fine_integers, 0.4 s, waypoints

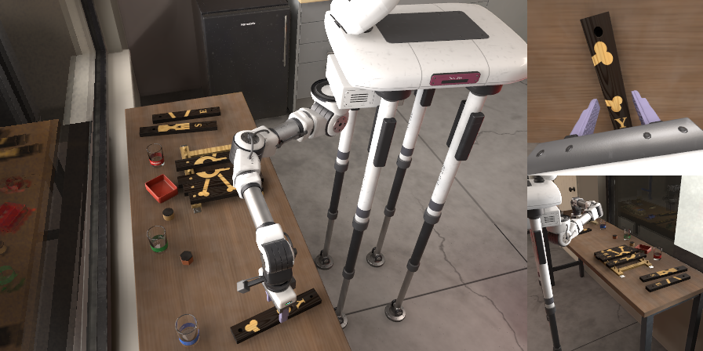R 479 574 48, -1 0 -100, 37 -93 0, 57. Base. Camera 568 1154 1073, -7 -72 -69, -100 10 0
47917,57379,4792,-30842,-5939,232,5747,0,0,0

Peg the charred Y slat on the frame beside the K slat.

47917,57379,1992,-30899,-5926,388,5747,32,-2,0
